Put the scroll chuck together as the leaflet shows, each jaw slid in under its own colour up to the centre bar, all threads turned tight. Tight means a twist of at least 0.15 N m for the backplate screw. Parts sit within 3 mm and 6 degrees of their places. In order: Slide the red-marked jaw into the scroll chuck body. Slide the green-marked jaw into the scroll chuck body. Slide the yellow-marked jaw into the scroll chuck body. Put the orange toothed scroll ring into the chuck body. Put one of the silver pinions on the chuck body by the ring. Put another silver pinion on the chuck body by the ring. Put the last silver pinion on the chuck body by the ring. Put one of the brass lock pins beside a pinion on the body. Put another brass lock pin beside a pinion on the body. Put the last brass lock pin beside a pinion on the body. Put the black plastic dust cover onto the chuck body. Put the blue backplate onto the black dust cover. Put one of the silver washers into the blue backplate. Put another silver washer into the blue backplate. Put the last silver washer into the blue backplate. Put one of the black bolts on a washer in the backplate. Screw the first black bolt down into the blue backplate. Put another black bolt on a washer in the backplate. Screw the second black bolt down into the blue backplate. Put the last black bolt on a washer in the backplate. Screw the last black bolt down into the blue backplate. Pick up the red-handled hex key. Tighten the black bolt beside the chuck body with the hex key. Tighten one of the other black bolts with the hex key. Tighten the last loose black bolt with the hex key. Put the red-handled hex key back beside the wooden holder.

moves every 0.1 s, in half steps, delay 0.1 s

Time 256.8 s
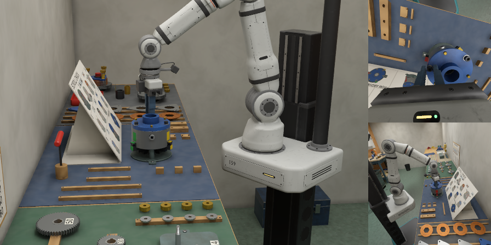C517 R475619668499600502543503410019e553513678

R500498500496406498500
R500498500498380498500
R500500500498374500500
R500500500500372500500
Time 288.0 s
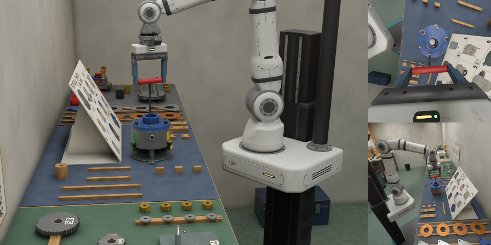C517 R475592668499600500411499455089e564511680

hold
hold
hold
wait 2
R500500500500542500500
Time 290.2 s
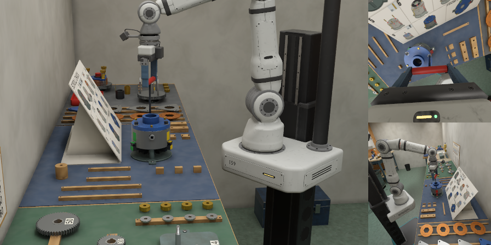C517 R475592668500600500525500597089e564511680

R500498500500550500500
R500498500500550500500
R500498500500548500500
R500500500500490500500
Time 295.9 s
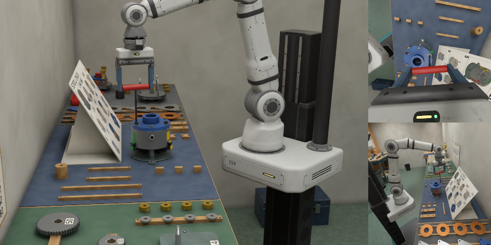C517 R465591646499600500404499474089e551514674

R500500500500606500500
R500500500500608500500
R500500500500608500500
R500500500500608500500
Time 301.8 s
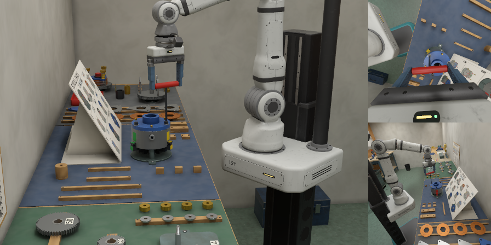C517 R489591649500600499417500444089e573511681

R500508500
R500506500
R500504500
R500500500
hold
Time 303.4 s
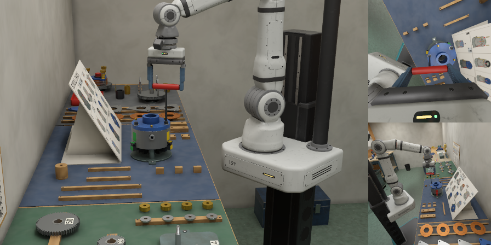C517 R489592649499600499403499524089e574511682

R502500500500608500500
R502500500500608500500
R500498500500604500500
R500498500500584500500
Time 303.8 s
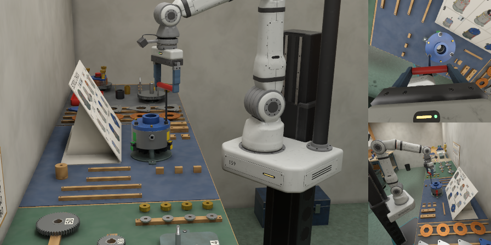C517 R490592649498600500446499584089e574511682

R500498500500564500500
R500498500500552500500
R500498500500550500500
R500498500500550500500
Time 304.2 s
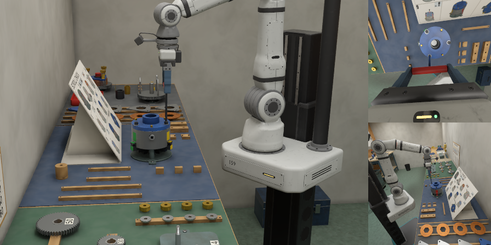C517 R490592649498600500493500600089e574511682

R500498500500550500500
R500498500500550500500
R502498500500548500500
R502498500500538500500
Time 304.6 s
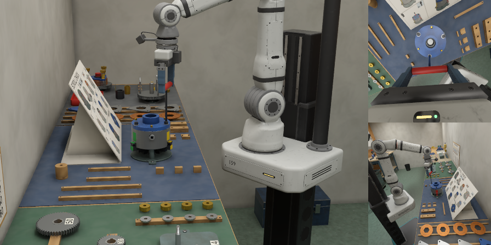C517 R489592648499600500528500596089e573511682

R500500500500498500500
hold
hold
hold
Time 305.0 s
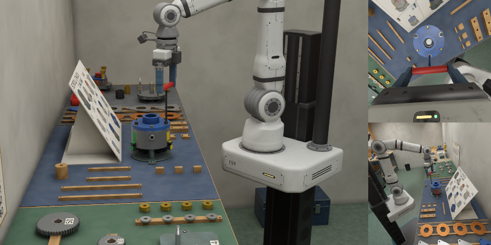C517 R489592648499600501535500594089e573511682

hold
R500488500
R496478498
R481476488500496500500
R459478477500492500500
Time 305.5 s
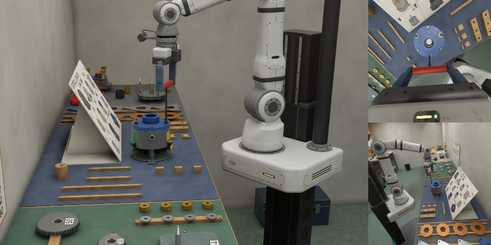C517 R489590648499600501535500594089e574511682

R430480459500486500500
R408480446500482500500
R393488436500480500500
R384502431500480500500
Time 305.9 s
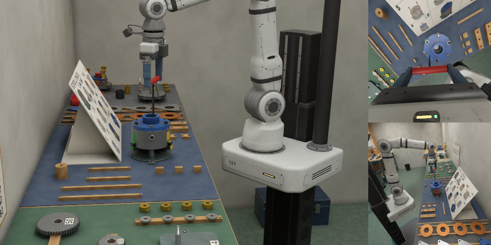C517 R477585641499600501526500596089e561512676

R384520431500480500500
R386534431498478502500
R389546434498478502500
R391552436498478502500
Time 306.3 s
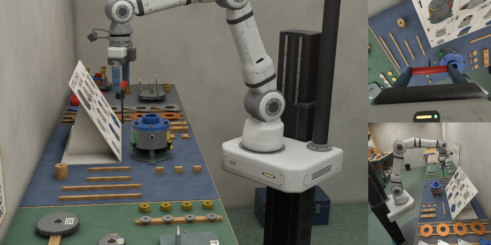C517 R454588628500600501512499599089e537519665

R391558436500480500500
R393558438500480502500
R400554441500482502500
R412546449498484502500
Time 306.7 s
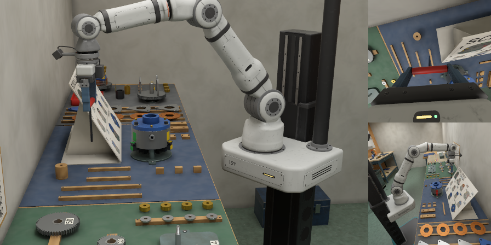C517 R431599615500600501497499600089e515534654

R425538456500488500500
R440532464500492500500
R459522475
R474512485498498502500
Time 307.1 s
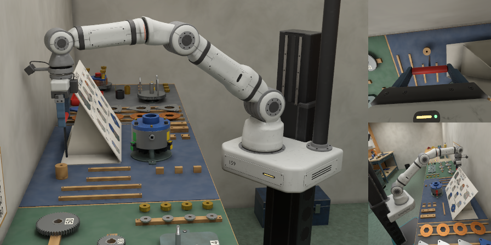C517 R416607606500600501488499599089e499553646

R489504495
hold
hold
hold
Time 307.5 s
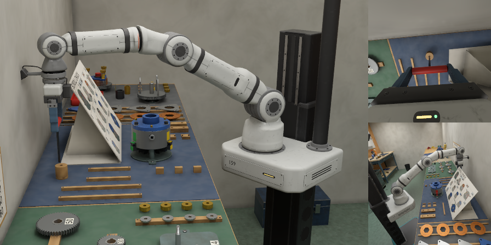C517 R412609604499600500488500599089e496559644

R500498500
hold
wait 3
R502500500
R504504500
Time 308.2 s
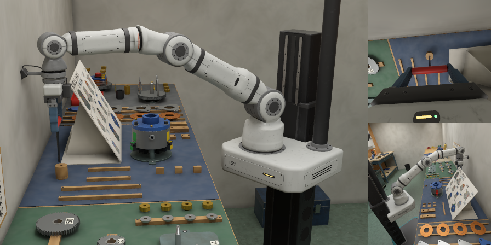C517 R412609604499600500488500599089e495559644

R506506499
R506508499
R506508499502500500500
R504510500
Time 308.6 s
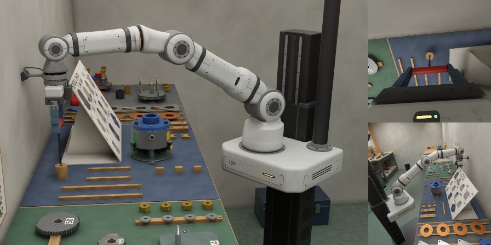C517 R413610603499600500488500599089e496558644

R502508500
R500510502
R500510502
R500510500
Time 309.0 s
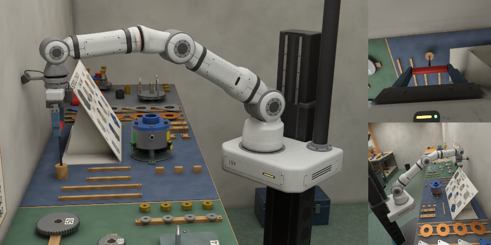C517 R413613604499600501488499599089e497557644

R500510500
R500510500
R500512500
R502510500
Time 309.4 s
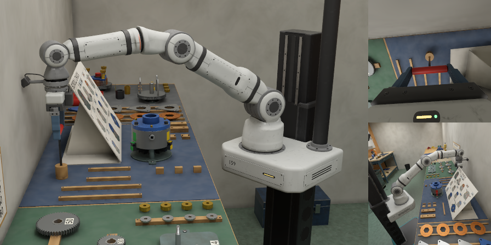C517 R413615603499600501488499599089e497557644

R502510500
R500510500
R500512502
R500512502
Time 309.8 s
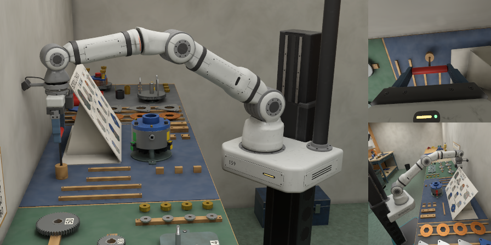C517 R413617603499600501488499599089e497557644

R500508500
R500508500
R500510500
R500510500
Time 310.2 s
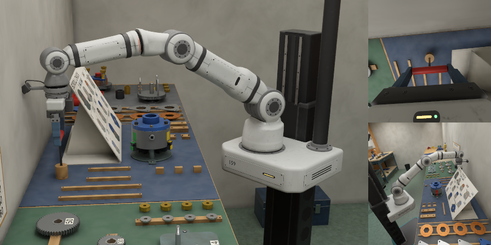C517 R413620603499600501488499599089e497557644

R500506500
R500500500
hold
hold
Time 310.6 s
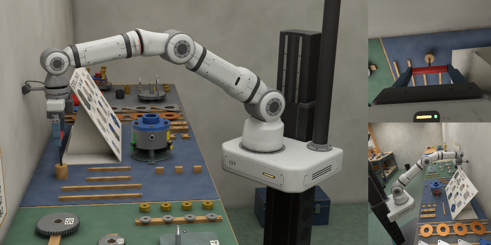C517 R413620603499600501488499599089e497558644

hold
hold
hold
R500500500500500500519
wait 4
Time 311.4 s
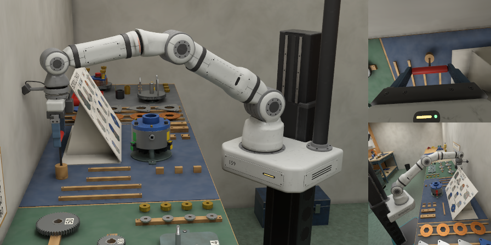C517 R413620603499600501488499599099e497558644

hold
R500498500
R502486500
R502472502
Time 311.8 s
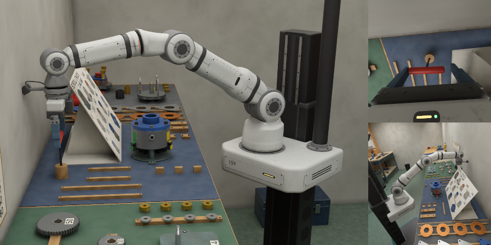C517 R413620603499600501488499599108e497557644

R509452505
R521440511
R540428519
R557424529
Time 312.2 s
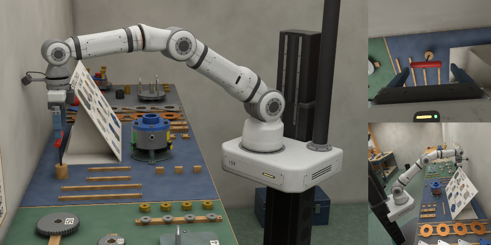C517 R416610605499600501488499599108e501551646

R561430532
R551442526
R534462516
R521476511
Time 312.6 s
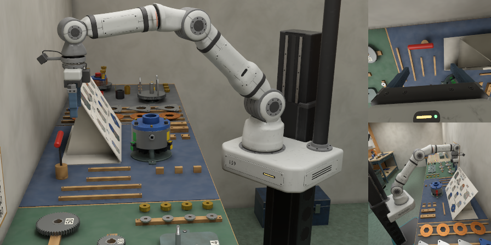C517 R426598610499600500488499599108e510540650

R511488505
hold
hold
hold
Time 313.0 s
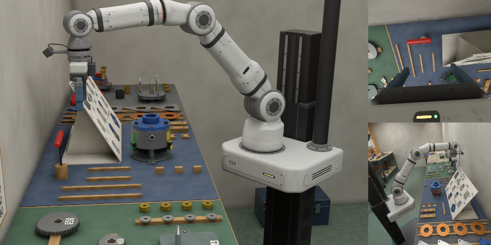C517 R429595611499600501488499599108e513537652

hold
hold
hold
hold
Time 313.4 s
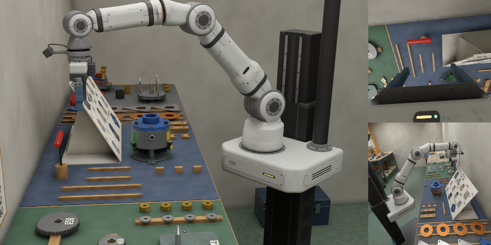C517 R429595611499600501488499599108e512537652

hold
hold
hold
hold
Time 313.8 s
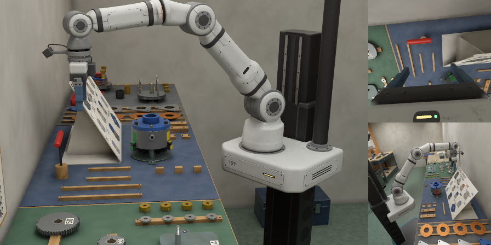C517 R429595611499600501488499599108e512537652

done
